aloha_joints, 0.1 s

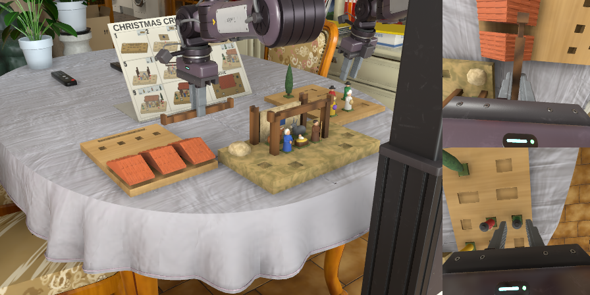R joints -9 -4 34 90 -25 -66 -10, 396 -387 864, 26 0 -97, -2 -100 0, 35. L joints -12 1 -12 96 17 -84 85, 380 171 883, 0 0 -100, 100 -1 0, 13. Torso joints 945. Base. Camera -487 718 1252, 74 -52 -42, -58 -81 -2
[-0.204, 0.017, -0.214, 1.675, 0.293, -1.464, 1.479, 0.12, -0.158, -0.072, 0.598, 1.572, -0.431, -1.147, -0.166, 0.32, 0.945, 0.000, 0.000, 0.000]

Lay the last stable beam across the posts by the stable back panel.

[-0.229, 0.069, -0.385, 1.749, 0.375, -1.506, 1.574, 0.00, -0.158, -0.072, 0.598, 1.572, -0.431, -1.146, -0.166, 0.32, 0.945, 0.000, 0.000, 0.000]
